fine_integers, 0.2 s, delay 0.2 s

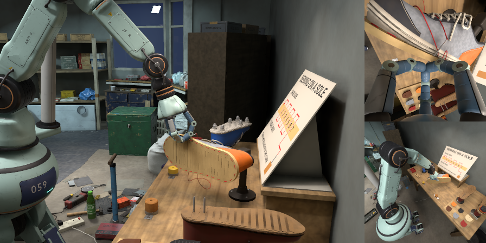R 488 191 201, 34 8 -94, 88 -38 29, 0, tips 0 -8 133, 6 5 134, -7 4 134. Base. Camera 875 -725 505, -38 89 -23, 92 39 0
48848,19105,20057,24576,16642,4996,0,0,-751,13345,623,534,13364,-697,444,13405,0,0,0

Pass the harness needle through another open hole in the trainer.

48680,18624,20013,24555,16549,4466,0,0,-234,12986,96,20,12901,-120,115,12907,2,7,3
